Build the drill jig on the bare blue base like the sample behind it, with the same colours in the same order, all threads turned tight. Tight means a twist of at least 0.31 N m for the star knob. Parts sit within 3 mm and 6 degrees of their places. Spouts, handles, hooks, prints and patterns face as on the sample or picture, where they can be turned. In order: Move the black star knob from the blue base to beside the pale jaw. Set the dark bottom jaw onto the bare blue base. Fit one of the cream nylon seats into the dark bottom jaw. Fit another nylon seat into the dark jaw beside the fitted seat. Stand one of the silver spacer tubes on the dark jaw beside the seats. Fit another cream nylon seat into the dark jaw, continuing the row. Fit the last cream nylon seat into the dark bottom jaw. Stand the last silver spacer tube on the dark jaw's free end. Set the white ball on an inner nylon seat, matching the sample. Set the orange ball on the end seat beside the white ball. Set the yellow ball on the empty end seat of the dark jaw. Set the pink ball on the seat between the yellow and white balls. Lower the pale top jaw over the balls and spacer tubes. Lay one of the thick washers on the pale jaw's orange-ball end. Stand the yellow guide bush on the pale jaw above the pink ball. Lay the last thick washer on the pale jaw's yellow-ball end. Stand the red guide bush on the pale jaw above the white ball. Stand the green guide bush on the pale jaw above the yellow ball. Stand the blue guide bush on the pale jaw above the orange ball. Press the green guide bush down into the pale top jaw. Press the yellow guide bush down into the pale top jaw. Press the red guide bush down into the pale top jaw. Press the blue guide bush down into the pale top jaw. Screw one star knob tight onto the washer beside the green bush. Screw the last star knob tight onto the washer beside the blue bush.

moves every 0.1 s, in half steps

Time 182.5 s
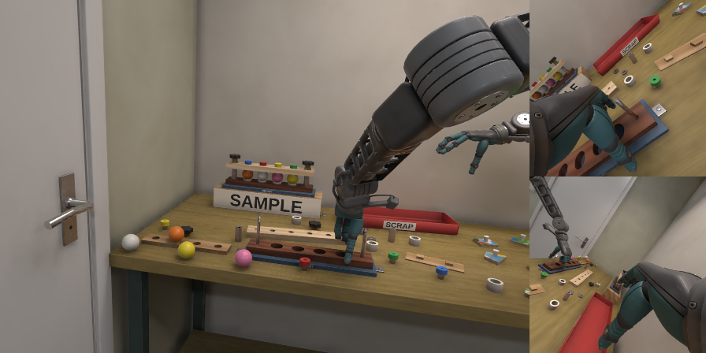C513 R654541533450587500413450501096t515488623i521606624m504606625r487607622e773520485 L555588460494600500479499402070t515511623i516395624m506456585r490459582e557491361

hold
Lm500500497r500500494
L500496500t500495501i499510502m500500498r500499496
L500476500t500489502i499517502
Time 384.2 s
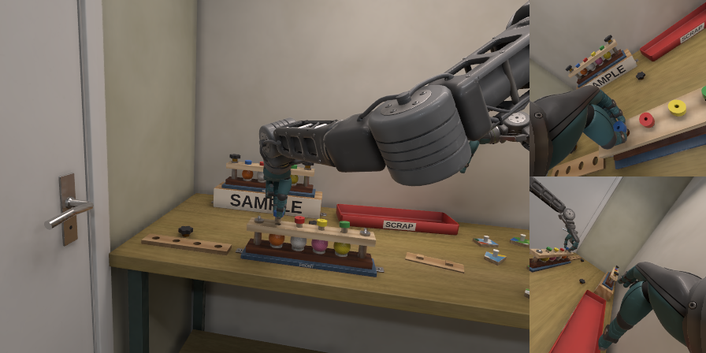C513 R649541538451587506414450511096t515488623i521606624m504606625r487607622e728540458 L512569468500600501500501400016t515471624i524441626m506439625r490457555e548510363

L498498497512498486500
L497500495511500488500
L497502500
Lt503478492i498509496
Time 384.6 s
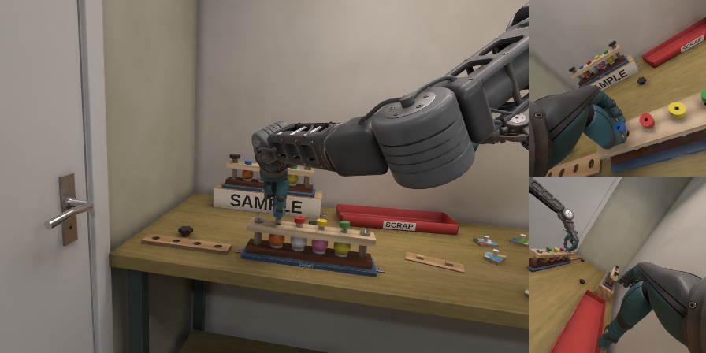C513 R649541538451587506414450511096t515488623i521606624m504606625r487607622e728540458 L512569467507600507501507400016t515471624i524441626m506439625r490457555e549510362

hold
hold
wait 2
L500500500
L502502499
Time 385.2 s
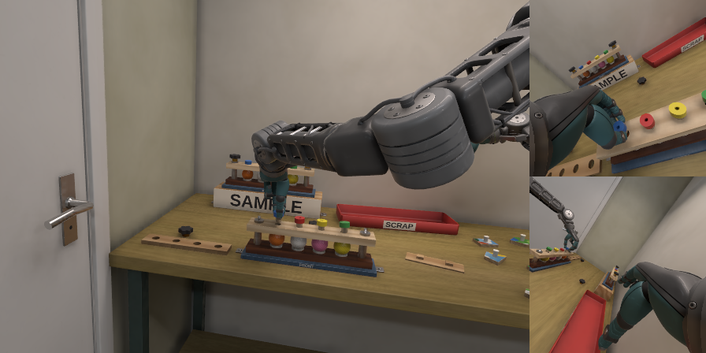C513 R649541538451587506414450511096t515488623i521606624m504606625r487607622e728540458 L511570468507600507501507400015t516470624i525441625m506439625r490457555e549511362

L502506499
L500508500
L500508500
L500508500
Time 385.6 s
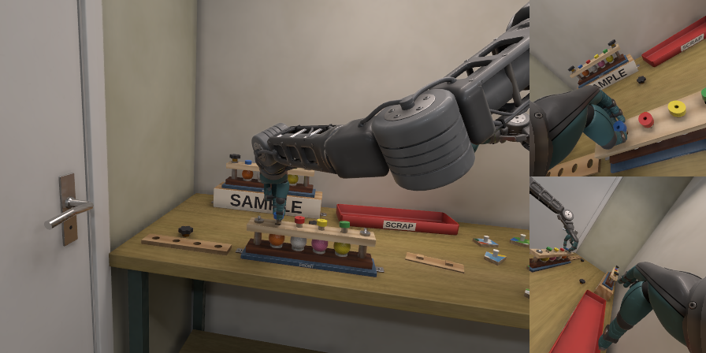C513 R649541538451587506414450511096t515488623i521606624m504606625r487607622e728540458 L512571467507600507501507400015t516470624i525440625m506439625r490457555e549511363

L500510500
L500510500
L500512500
L500500500
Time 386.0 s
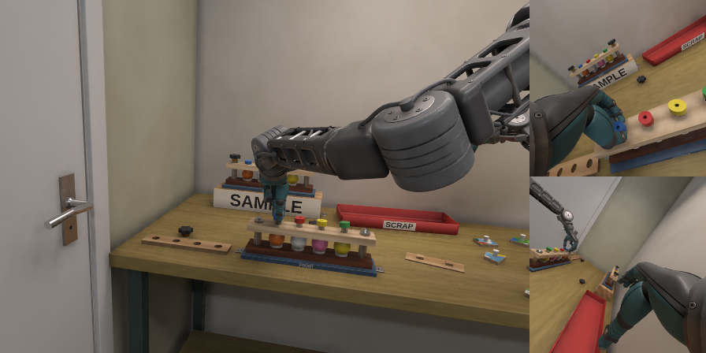C513 R648541538451587506414450511096t515488623i521606624m504606625r487607622e728540458 L511572468507600507501507400015t516470624i524441625m506439625r490457555e549512363

L502498499
hold
hold
hold
hold
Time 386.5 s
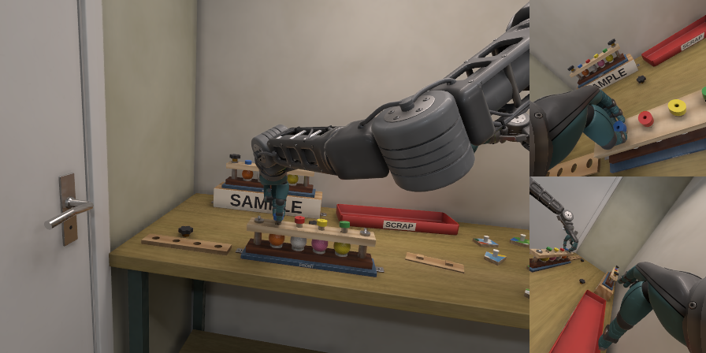C513 R648541538451587506414450511096t515488623i521606624m504606625r487607622e728540458 L511572467507600507501507400015t516470624i524441625m506439625r490457555e549511363

L500492500
L502484499500500503500
L501482502495500511500
L502488503490500517500
